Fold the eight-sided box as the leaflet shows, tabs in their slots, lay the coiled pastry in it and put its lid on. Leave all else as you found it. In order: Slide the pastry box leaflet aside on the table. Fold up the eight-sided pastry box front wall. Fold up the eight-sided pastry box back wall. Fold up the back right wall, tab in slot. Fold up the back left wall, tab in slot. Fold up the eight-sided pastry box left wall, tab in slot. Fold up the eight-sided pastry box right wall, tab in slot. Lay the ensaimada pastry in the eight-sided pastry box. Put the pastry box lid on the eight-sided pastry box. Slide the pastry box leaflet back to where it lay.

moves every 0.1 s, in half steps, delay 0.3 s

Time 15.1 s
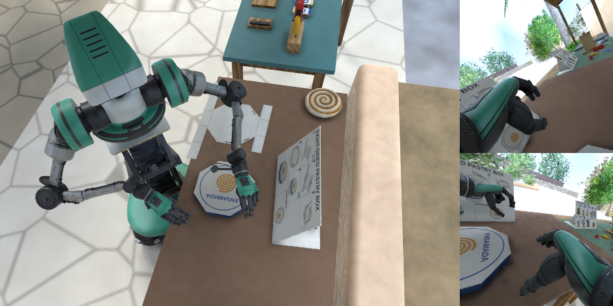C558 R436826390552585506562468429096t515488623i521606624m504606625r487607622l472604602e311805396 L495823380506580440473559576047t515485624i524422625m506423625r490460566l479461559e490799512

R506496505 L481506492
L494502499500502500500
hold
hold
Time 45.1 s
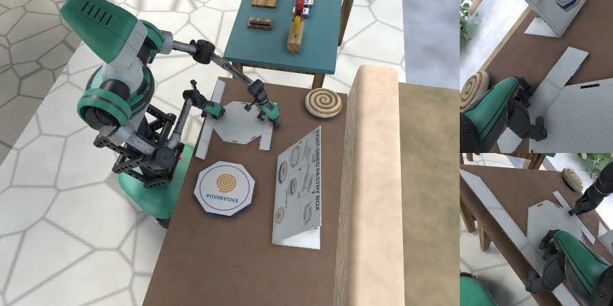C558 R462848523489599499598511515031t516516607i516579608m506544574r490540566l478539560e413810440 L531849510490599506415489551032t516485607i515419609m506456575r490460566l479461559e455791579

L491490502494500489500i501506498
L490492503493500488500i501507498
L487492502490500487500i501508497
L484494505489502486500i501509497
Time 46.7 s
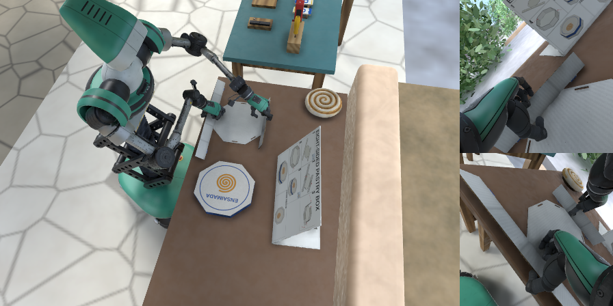C558 R462849523489599499598511515031t516516607i516579608m506544574r490540566l478539560e413810441 L524842511520597488417523550030t516485607i516422606m506456575r490460566l479461559e444795598

R503510498
R508504497496500505500
R512496496 L494514502
R516490495 Li501506500
R518484497500500500500i499504501 L491516502501502502500
R519480496501500492500t499500500 L491516502500502500500
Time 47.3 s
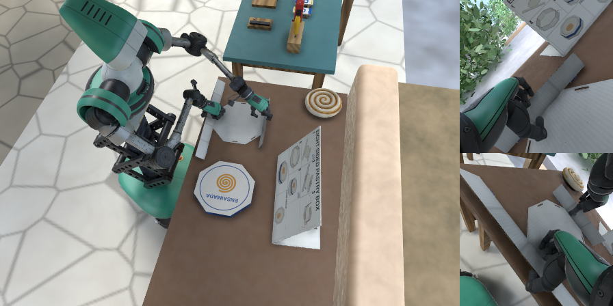C558 R463848523488599498598512515030t516516607i516579609m506544574r490540566l478539560e413809441 L524841511520597488417524550030t516485607i516422607m506456575r490460566l479461559e444795598

R522478496504500485500i500500499 L488516501500500500500
R524478495504500482500t499500500i500499499 L488516501500500500500
R528482494503500480500i501496498 L488516501499500498500
R530488493502500483500i501496498 L488518501
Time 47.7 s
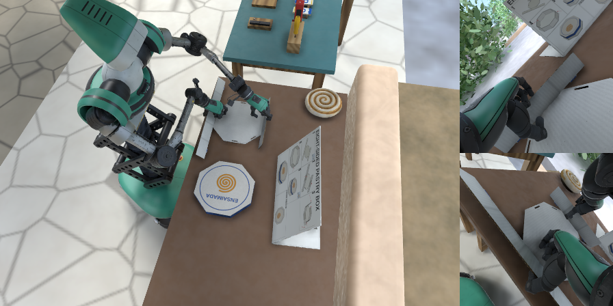C558 R466845523492600499599508515033t516515607i515583610m506544574r490540566l478539560e414808440 L524842511521597487417525550030t516485607i516422607m506456575r490460566l479461559e443795599

R530496493502500489500t498502499 L487518502502502503500
R527500492500500493500 L484518502506502508500
R522502493t498503498 L482518503507502512500i501507501
R518504497 L484520502507500512500
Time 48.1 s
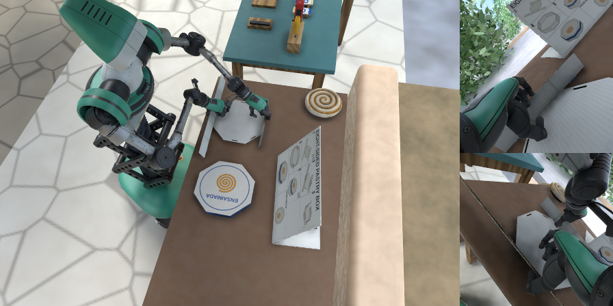C558 R471841522504600501599496515033t517514608i516579608m506544574r490540566l478539560e414808438 L523841512524596485418528549030t516485607i516422607m506456575r490460566l479461559e442796600

R515502496t497503498 L490520503506500511500
R506502498 L500512500505500506500i500503501
R494500499t498501499e501496494 L507500500i500501500
R480500503500500503500t499501499e500498497 L512496496
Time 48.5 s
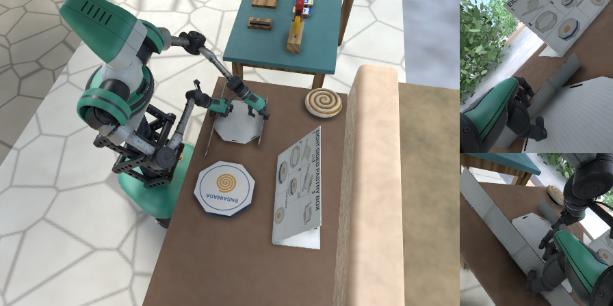C558 R475842521506600500599494515030t516516607i516579607m506544574r490540566l478539560e415807438 L520843512518598489416521550029t516485607i516425608m506456575r490460566l479461559e442795600

R472500506499500508500 L521494494i500499499
R466502508498500514500t500500499 L530494493
R466502508499500518500t500499500 L537494492i500498499
R463500508499500516500t501498500 L537492492i500498499
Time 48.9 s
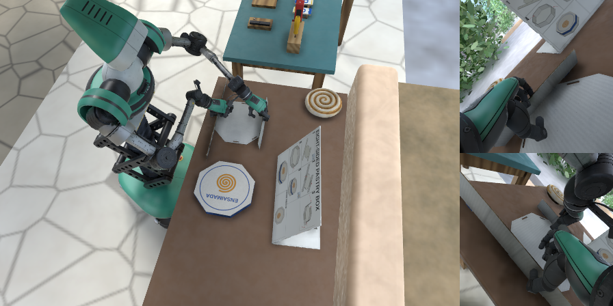C558 R473842521505600500599495515029t514517606i516579607m506544574r490540566l478539560e415807438 L522843512516598490416519551028t516485607i516426609m506456575r490460566l479461559e444795597

R463492508 L534492492498500497500
R468482507499500496500t501499500 L526488495496500495500i500498500
R475470504500500487500t501499500 L519482498496500491500
R487460502502500483500 L509474498496500491500
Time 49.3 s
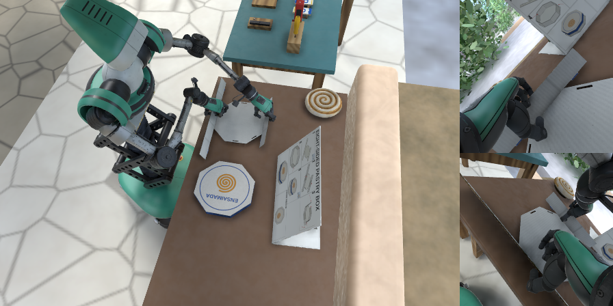C558 R465842523494600500599506515030t515517607i516579607m506544574r490540566l478539560e414809440 L530842510516598490416519551030t516485607i516423607m506456575r490460566l479461559e448794593

R502454499502500486500e512488493 L498470501495500494500
R512458499501500492500 L493468500496500495500
R513468498 L491474502
R512478499 L494482502e500488510
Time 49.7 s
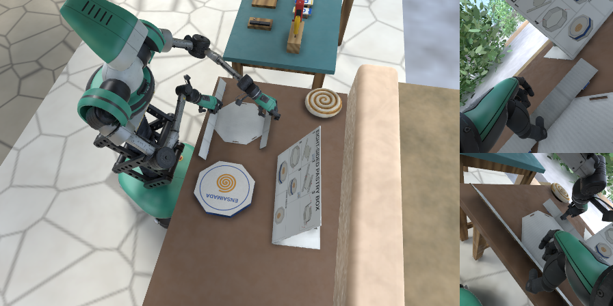C558 R461835524504600501599496515030t516516607i516579607m506544574r490540566l478539560e414808439 L533837509521597487417525550030t516485607i516422607m506456575r490460566l479461559e448794593

hold
L497498500
hold
hold
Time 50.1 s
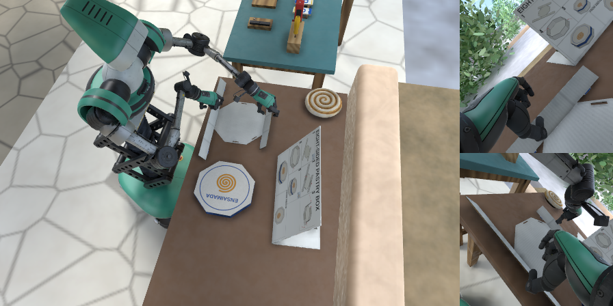C558 R464829523506600501599494514030t516516607i516579607m506544574r490540566l478539560e416806439 L532832510523596486418527550030t516485607i516422607m506456575r490460566l479461559e448792595

hold
hold
L500498500
hold
L498498501
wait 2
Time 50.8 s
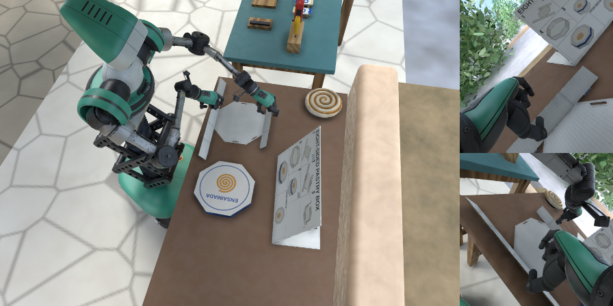C558 R464829523506600501599494515030t516516607i516579607m506544574r490540566l478539560e416806439 L532832510523596486418527550030t516485607i516422607m506456575r490460566l479461559e448792595

hold
Lt501502504i500497506m500500504
Lt503508512i501488514m499496521
Lt500517516i502479516m499475542
Lt498523512i504478510m500451544
Lt499518505i505489504m501443529
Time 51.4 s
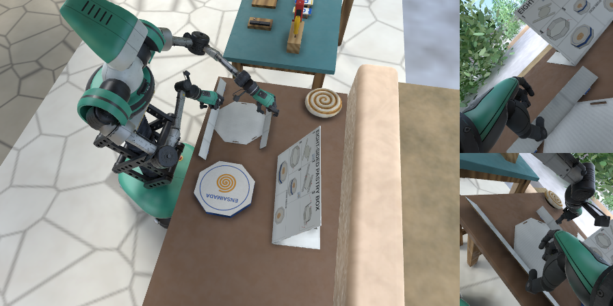C558 R464829523506600501599494515030t516516607i516579607m506544574r490540566l478539560e416806439 L532832510523596486418527550035t517487612i516417614m506457581r490460566l479461559e447792596

Lt499511500i505495500m501467510
Li504498500m501480501
hold
hold
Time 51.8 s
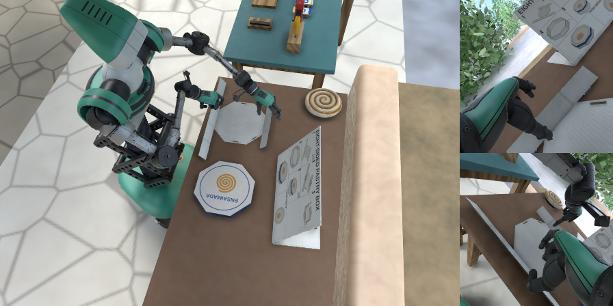C558 R464829523506600501599494514030t516516607i516579607m506544574r490540566l478539560e416806439 L532832510523596486418527550096t516510624i521396625m506402626r490460566l479461559e447792596

Rt501498504i500503506m500500504 Lm500498499
Rt503491512i501511514m499505523
Rt500482516i502521516m498522542
Rt497476512i504522510m498554545
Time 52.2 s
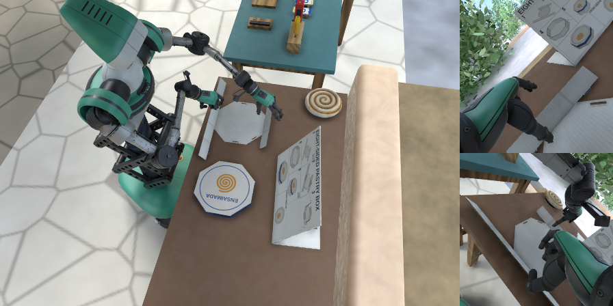C558 R464829523506600501599494515031t516515608i516579609m506544575r490540566l478539560e416806439 L532832510523596486418527550096t516512623i524396625m506394626r490460566l479461559e447792596

Rt499482505i505511504m499553529
Rt499490500i506504500m503538508
Rt500496499i504501500m502518500
hold
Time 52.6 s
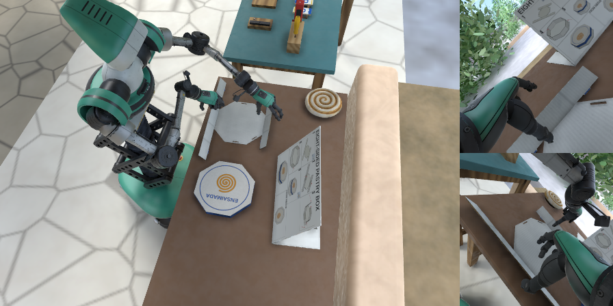C558 R464829523506600501599494515090t515492624i520604625m504588626r490540566l478539560e416806439 L532832510523596486418527550096t516512623i524396625m506394625r490460566l479461559e447792596

hold
hold
hold
R511504492501500504500t500506502i500498501m500499500 L503504508501498504500t499494501i500502500m500502500
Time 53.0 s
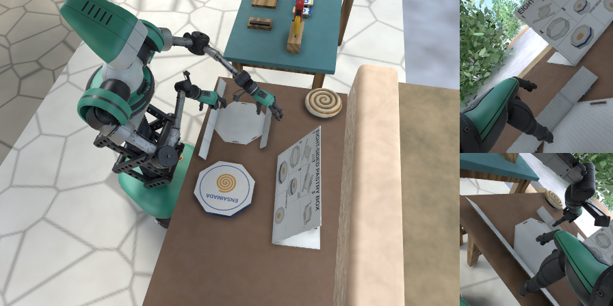C558 R464829523506600501599494515096t515488623i523605624m506606626r490540566l478539560e416806439 L532832510523596486418527550096t516512623i524396625m506394625r490460566l479461559e447792596

R526508478500500510500t500512502i500493501m500493500 L509508518501496512500t499489501i500507500m500508500
R548514461502502519500t500516501i500489501m500489500 L514512532500494520500t500485501i500511500m500512500
R566518448505504526500i500488500m500489500 L519514546499492528500t500487500m500512500
R578518441512506529500t499508499i500489499m500489499 L521514552495490534500t500488500i500509499m500512500
R582516436516506525500t499509500i500489500m500489500 L520508550492490533500t500487500i500512500m500512500
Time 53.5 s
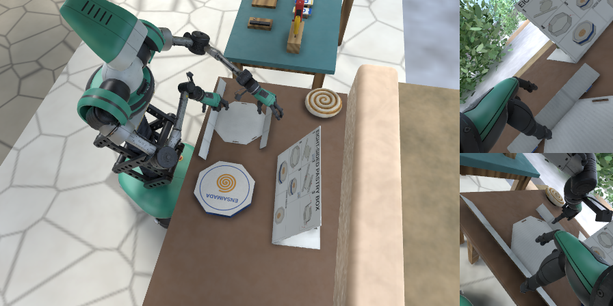C558 R469831519498600501599502514085t516499625i523598626m506600626r490540566l478539560e416805437 L533834514515598487414520548084t515501624i523404626m506401625r490460566l479461559e448791595

R585512433521510522500t500513500i500488500m500488500 L516506548490490533500t500485500i500513500m500512500
R583508435526514518500t500514500i500487500m500488500e509484486 L516500545486488531500t500487500i500513500m500512500
R583504435528516514500t500511500i500488500m500488500 L514500542482488529500i500512500m500512500
R582502433531518512500t500499500i500499500m500498500 L513498540479486528500t500498500i500505500m500505500
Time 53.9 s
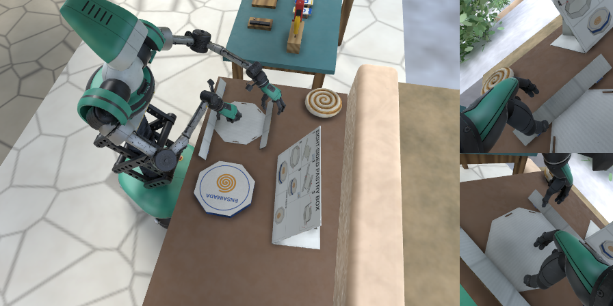C558 R486834506478597513597520510059t515511625i523584625m506586625r490540566l478539560e417803434 L536836524492598481409500541054t515485624i523418625m506416625r490460566l479461559e451788595

R582500433532522509500t501510498i500495499m500494499r500500499l500500499 L514498539478484527500t500499500i500504500m500505500
R579500433532526506500t501500500i500498500m500498500r500501500l501500500 L513500538478484527500t500498500m500502500
R577500432532528503500t500503500i500496500m500495500 L511500534476482525500t501489498i500506499m500506499r500500498l500500498
R574500429533530500500t500503500m500498500 L510500533475480524500t500499500i500501500m500501500r499500500l500500501
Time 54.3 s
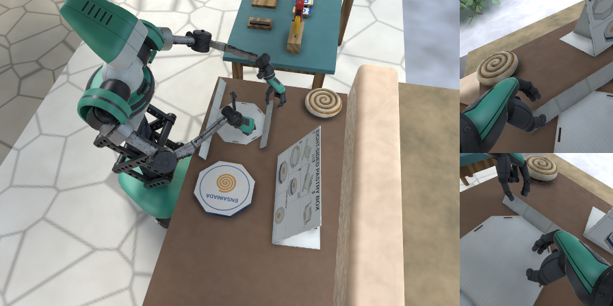C558 R504835493472588538596529503042t515519624i523575625m506577625r490540566l478539559e420800433 L539836533475590465406486532037t515478624i523427625m506426625r490460566l479461559e452787593

R571502429533534500500t501519495i499491498m500491497r500500498l500500498 L508502531475480526500t500502500m500501500l500500501
R563504435530534500500t500502500i500499500m500498500r500499500l499500500 L508504527476480525500l500500501
R547504452522526499500t499495501l500500501 L506504518483484518500r500500501
R529504468513518500500r500500501l500500501 L502504513488488511500
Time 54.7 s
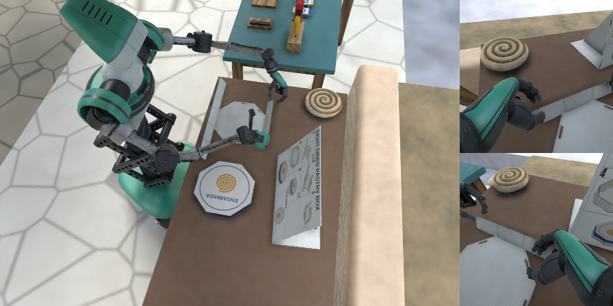C558 R520834479481575564594532490028t516528623i523570625m506571624r490541566l479539559e422797434 L541835539465576445406473522030t515474624i523430625m506429625r490460565l479461560e453787591

R514502485506510501500m500502501
Rt500498500
hold
hold
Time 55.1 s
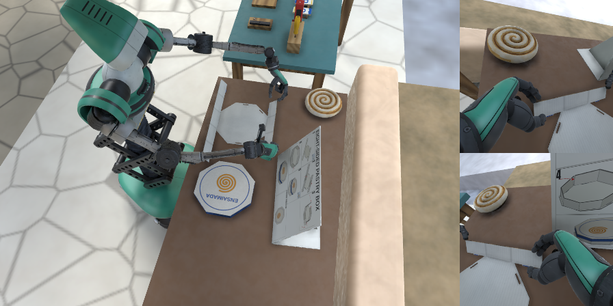C558 R528835471491566574592535481032t515523624i523570625m506570625r490540566l479539560e424794435 L542836542464566435408466517033t515477624i523430625m506429625r490460566l478461560e453787589

R498494501 L500498500
R498486501 L500494500
R497478500498500497500 L500490500500500497500
R499476498497498492500 L498490501500500493500
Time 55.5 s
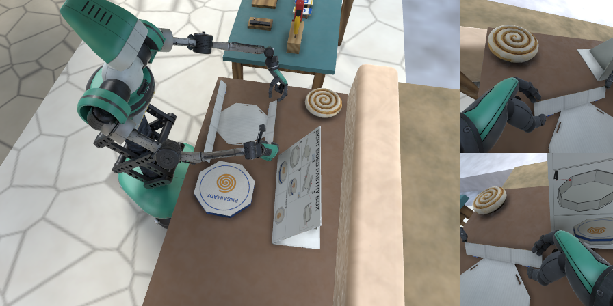C558 R528834472491566574592534480033t515523624i523570625m506571625r490540566l479539560e424795435 L542836542464567435408466517033t515477624i523430625m506429625r490460566l478461560e453787589

R502486493494494485500 L498488504502498483500
R508496487490492477500 L499486506502498473500
R506500488492494476500 L498488504501498474500e471508542
R506500491493494480500 L498492504500500480500e478504531
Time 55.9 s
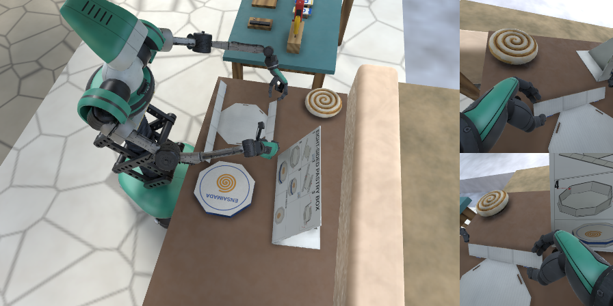C558 R528830471494569572594528481033t515523624i523570625m506571626r490540566l479539560e423795433 L542834542468569435405472516033t515477624i523429625m506429625r490460566l478461560e451788593

L497496502500500490500
R502500499499500496500
L500498500
R500500500500500500500
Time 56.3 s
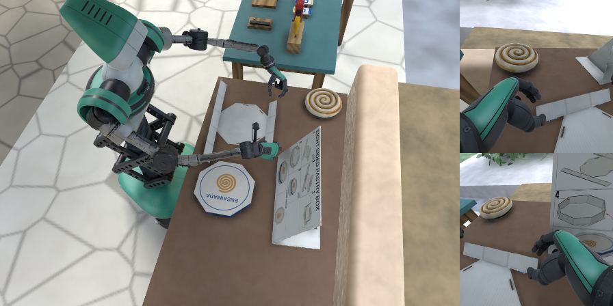C558 R530831469500573568598514484033t515523624i523570625m506571626r490540566l479539560e421798432 L542832543479574436402486516033t515477624i523429625m506429625r490460566l478461560e447790600

hold
hold
hold
hold
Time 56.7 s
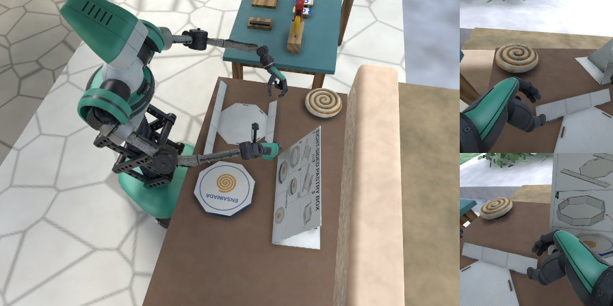C558 R530831469501573568598514484033t515523624i523570625m506571626r490540566l479539560e421798432 L542832543479574436402486515033t515477624i523429625m506429625r490460566l478461560e447790600

R502504506500500503500 L501506494500500503500
R506510511502500506500 L502512489501500504500
R508518517500500507500 L502520483502500506500
R508526521500498507500 L503524478502498506500
R508526521 L500526477
R504526519 L496526478498500501500
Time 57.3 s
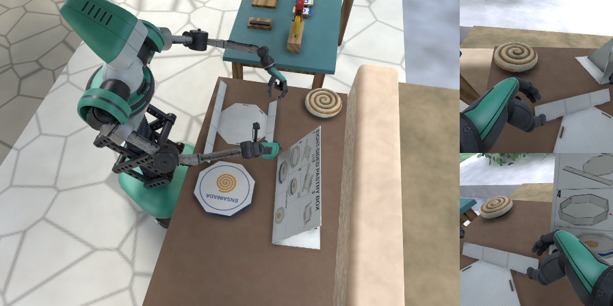C558 R531832470499573569597517484033t515523624i523570625m506571626r490540566l479539560e423796434 L542834541477573436403483515033t515477624i523429625m506429625r490460566l478461560e448790597

R500524517 L494524485
R496520515 L493520488
R493516510 L490516493
R489512508 L486512495
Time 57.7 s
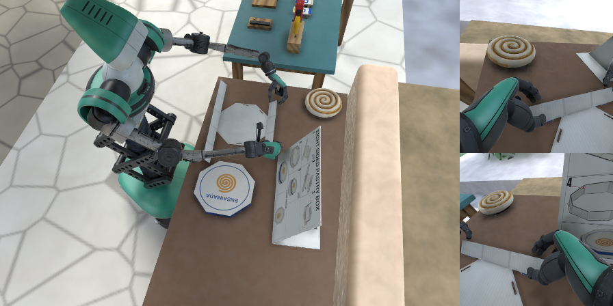C558 R532838475496572569597519485033t515523624i523570625m506571626r490540566l479539560e425795439 L542840536476573436403481515033t515477624i523429625m506429625r490460566l478461560e449792593

R488504504 L487504500
R490498503 L490500500
hold
R497500500 L498500501
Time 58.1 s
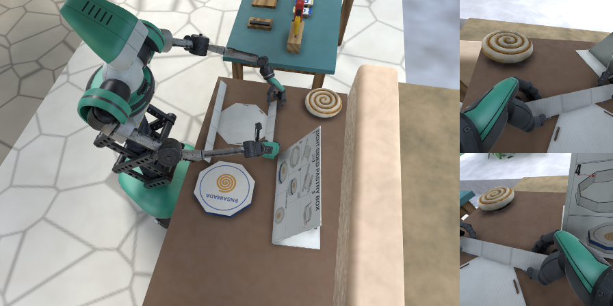C558 R530841477496573569597519485033t515523624i523570625m506571626r490540566l479539560e423798439 L540843535476573436403481515033t515477624i523429625m506429625r490460566l478461560e447794595

hold
hold
R500498500
hold
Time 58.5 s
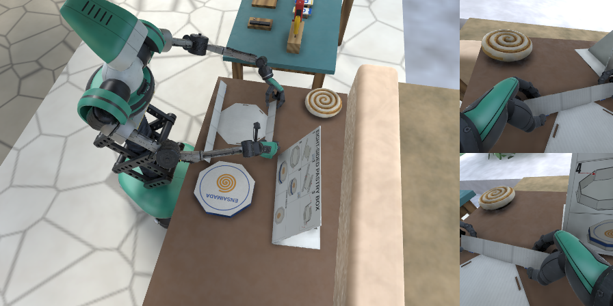C558 R529841477497573569597519485033t515523624i523570625m506571626r490540566l479539560e422799438 L539843535476573436403481515033t515477624i523429625m506429625r490460566l478461560e447794595

hold
R500498500 L499498498
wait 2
R500498500
hold
Rt500505500i500496500m500495500 Lt500495500i500504500m500504500
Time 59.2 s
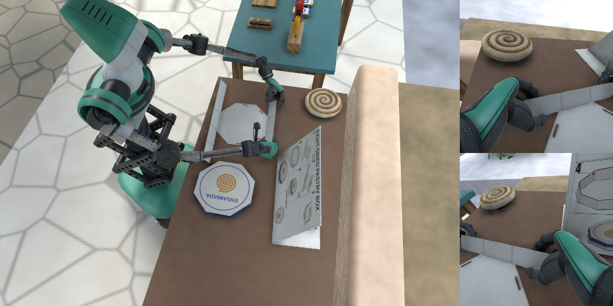C558 R529841477497573569597519485033t515523624i523570625m506571626r490540566l479539560e423799438 L538843535476573436403481515033t515477624i523429625m506429625r490460566l478461560e447794595

R498496501 L500496500
Ri500495500m500494500 Li500504500m500505500
Rt500504500i500495500m500494500 Lt500496500i500504500m500505500
Rt500503500i500495500m500494500 Lt500496500i500504500
Rt500504500i500495500m500494500 Li500504500m500505500
Rt500504500i500495500m500494500 L498498501t500496500i500504500m500505500
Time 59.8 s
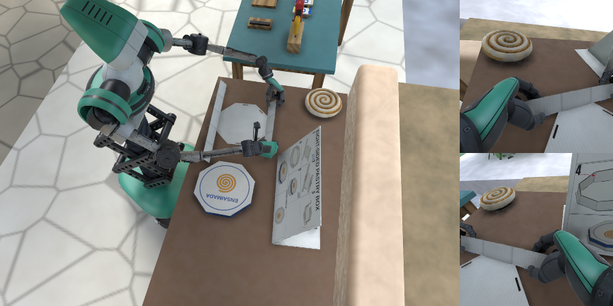C558 R529841477497573569597519485023t515527624i523566625m506565626r490540566l479539560e423799438 L539843535476573436403481515024t515472624i523434625m506434625r490460566l478461560e447794595

R499498498t500504500i500495500m500494500 Lt500496500i500504500m500505500
R499496498t500504500i500495500m500494499 L500496500i500505500m500505500
R500494500t500504500i500495500m500494499 L500494500t500496500i500505500m500505500
R503492500500502500500t500504500i500494500 L500494500t500496500i500505500m500505500
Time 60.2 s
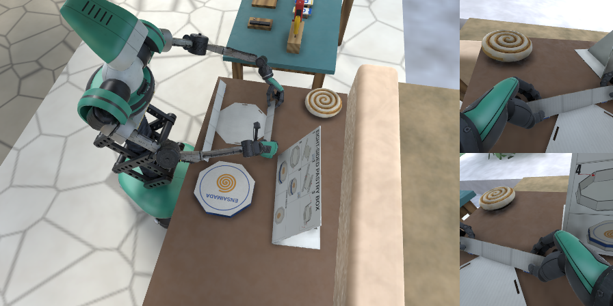C558 R529841477497573569597519485012t515532624i523560626m506558626r490540566l479539560e422799438 L538842535476573436403481515014t515468624i523439625m506440625r490460566l478461560e446794596

R503492500t500502499i500498499m500500499 L500494500t500496500i500505500m500505500
R497492502500506500500t501508497i499496498m500498498r500500498l500500499 L498492501502494499500t500499500i500501500m500500499
R490492503498514501500t502514495i498494497m500496497r500500497l501500497e483514480 L493492500504486499500t500493497i499503498m500502498r500500499l500500499
R482492503496522501500t502515494i498493497m500494497 L483492500504478499500t501487495i499506497m500504497r500500497l501500497
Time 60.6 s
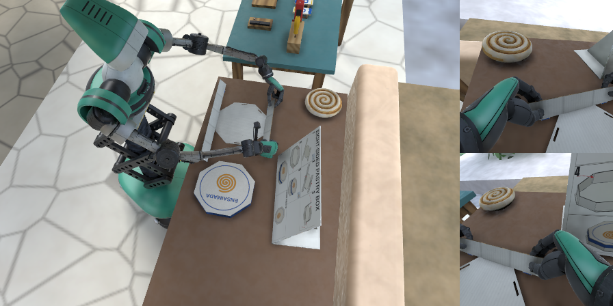C558 R530840477497573569597519484004t515535625i524555626m506551625r490540566l479539560e423798438 L539842535476573436403481515004t515464625i524443626m506446625r490460566l478461560e447793596

R479490506494528502500t501513495i499492497r500500497l501501497 L477490500504470499500t501484494i498508497m500506497
R476490508494532502500t501512496m499493497r500500497l501500497 L474488499506466498500t501487495r500500497
R476492511493534500500 L473490498506466498500m499507497r500500497l501499497
R475492514494534499500i498494498r500500497l500500498 L474492495504466499500t502487495i499507497
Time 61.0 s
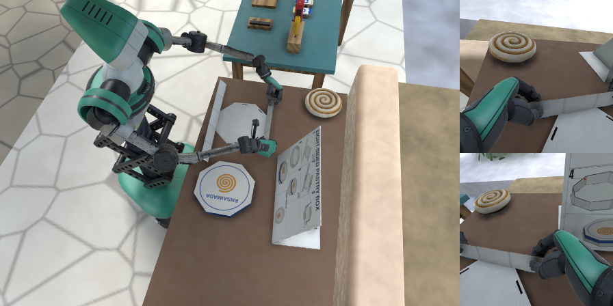C558 R527838477505574567594519472000t516539623i523554625m507551624r490540563l479539557e417803433 L537840535484575435402481502000t515461623i524445625m506447624r490460564l479461558e442792603

R476494515494534499500l500500498 L474492492504466499500r500500497e486498518
R478496517494534499500 L473494490506466498500r500499497l500500498
R479496518494534499500r500501498l500501498e492512516 L474496489505466496500
R478496521494534499500e498502511 L474496489505466496500r500499497l500500498
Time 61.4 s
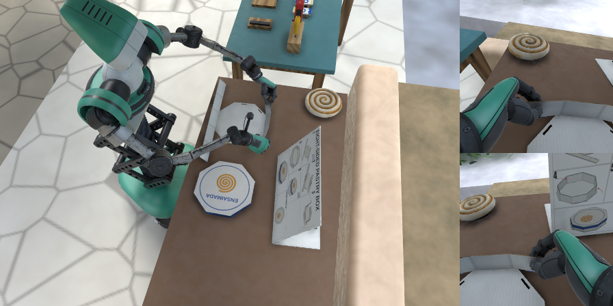C558 R523836479521577560584517448000t515539623i523553625m506551624r491540560l479540554e412808433 L532838535502578437404483476000t515460623i523446625m506448624r490460561l479460555e437791610

R477500520493534500500e502502516 L473498488505466496500
R479502518493530498500r499501499l500501499e501508522 L474502489503468498500
R482504516495524496500 L478504491502476496500r500499499l500499499
R487506512498516497500 L485504494502484496500
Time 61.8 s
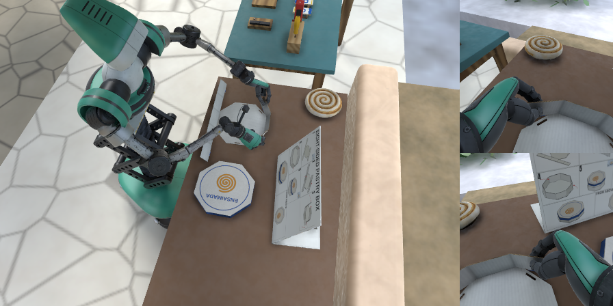C558 R519836482536580549568514428000t515539623i523553625m506551624r491541558l479540552e410810436 L527837533519580443413487453000t515460623i523446625m506448624r490459558l479460553e435794609

R492506509499508498500r500501499 L490504497500492497500
R495506504 Lt503487495m499507496r499499499l500499499
L500502500500498500500
R501504502500500500500
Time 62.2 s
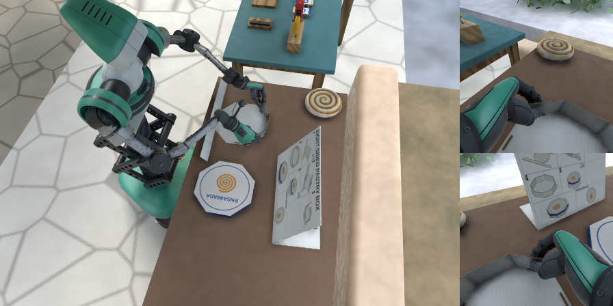C558 R515836484545580540555510417000t515538623i523553625m506551624r490542557l478541551e409812440 L523838532530580448421491439000t515460623i523447624m506448624r490458557l478459551e434798607

hold
hold
Ri500496498m500492496r500501499
hold
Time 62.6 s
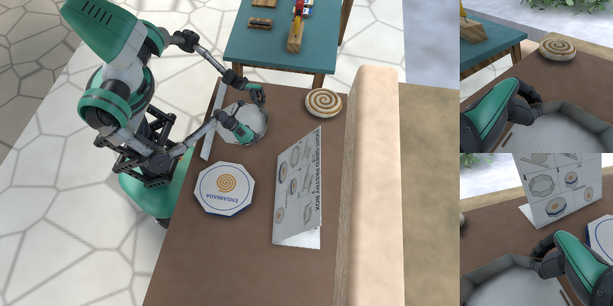C558 R515836484546580539555509417000t515538623i522552625m506551624r490542556l478541551e409813440 L523838532531580449422491438000t515461623i523447624m505448624r490458556l478458551e434798607

L500502500
hold
hold
hold
R496504501497500490500 L497506502497504490500
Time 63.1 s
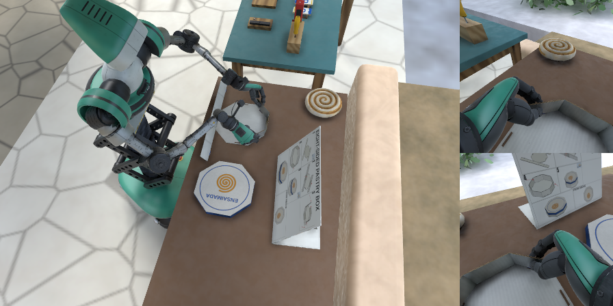C558 R515836484546580539555509417000t515538623i523552624m507551624r490543556l478541551e409813440 L523838532531580449422491438000t515461623i523447624m505448624r490458556l478458551e434798607

R490506503496500481500 L496510505494510479500
R490506503496500481500 L494510505496508481500
R492502503499500486500i499497499m498491495 L493506500498502487500
R496502501500500490500 L494506499497500490500
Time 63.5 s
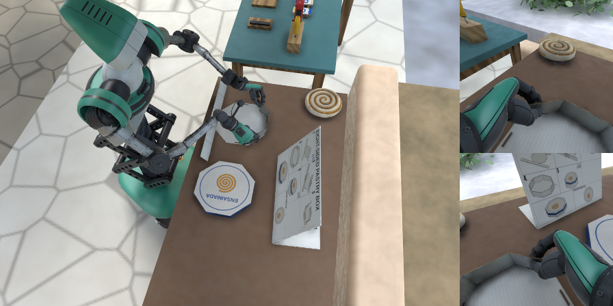C558 R515837484549578538555506417000t515538623i523552624m507551624r490543556l478541551e406814439 L522839532534578447420494440000t515461623i523447624m505448624r490458556l478458551e431798610

R496502501498500491500 L496506501497500492500
R495502504498504494500 L494506499499496496500
R495502504499508496500 L495502496500492497500
R498500501500504500500 L499502498499496498500
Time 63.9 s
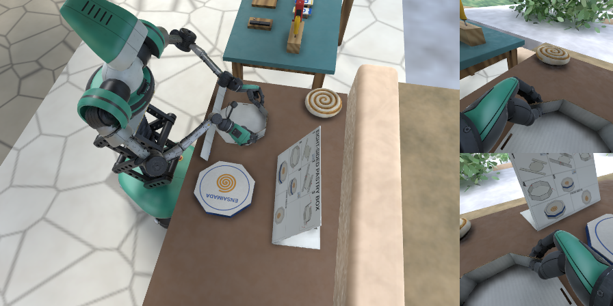C558 R514837485557573537556499417000t515538623i523553624m507551624r490543556l478541551e403816438 L521840533540573444418501442000t515461623i523447624m505448624r490458556l478458551e428799611

R502500499500496500500 L503502500500504500500t504487496i499505499m500508496r500499500
R505498496502490499500 L505502504500510500500
R505500494500490500500 L505502504500510500500
hold
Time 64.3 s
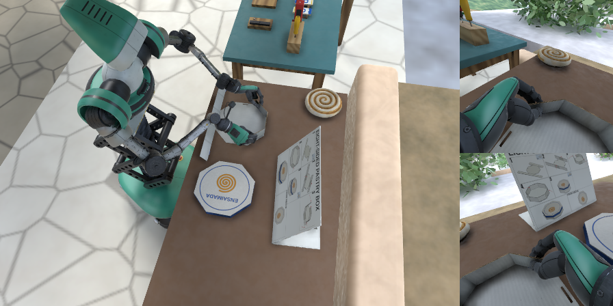C558 R513838485559572535554497416000t515538623i523553624m507551624r490543556l478541551e403816438 L521840533543572445420502440000t515460623i523447624m505448624r490458556l478458551e427800611

R500500500500502500500 L500502500500498500500
R497504502500504497500 L499504498499496498500
R495506504499504496500 L496506498499496496500
R497506502499504496500 L496508498499496496500
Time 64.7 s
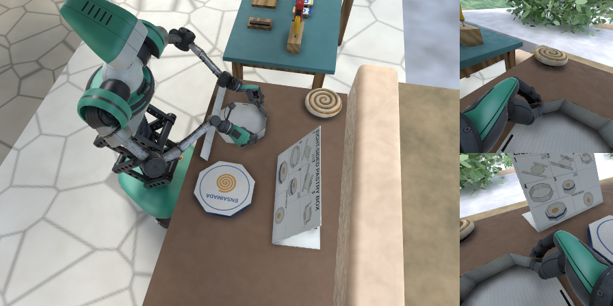C558 R514838484558572538558497418000t515538623i523553624m507551624r490543556l478541551e402816437 L522840533540572443417503444000t516461624i523447625m506448624r490457556l478458551e427799612

R497506502499502496500e499500498 L496508498499496496500
R498504504500506497500 L496506498499494498500
R496500505500508500500t502512496i500498499m498490494 L495504496500492500500
R496502505500506500500 L496504495500494500500
